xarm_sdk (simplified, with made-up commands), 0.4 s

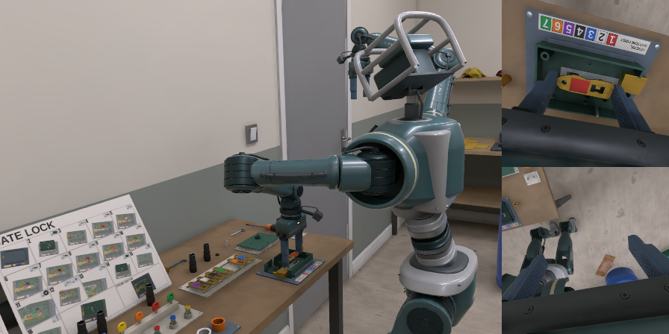R 311 -358 504, 0 0 -100, 0 -100 0, 110. L 355 99 45, 1 0 -100, 0 100 0, 73. Base. Camera -287 1182 595, 57 -79 -21, -82 -58 -5
right.set_servo_cartesian([311.2, -358.2, 504.5, -180.0, 0.0, 0.0])
right.set_gripper_position(850)
left.set_servo_cartesian([354.7, 98.7, 44.6, -180.0, 0.4, 180.0])
left.set_gripper_position(561)
base.move(0.0, 0.0, 0.0)

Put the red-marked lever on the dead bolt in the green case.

left.set_servo_cartesian([355.7, 99.5, 40.2, -179.3, 0.5, 180.4])
left.set_gripper_position(534)
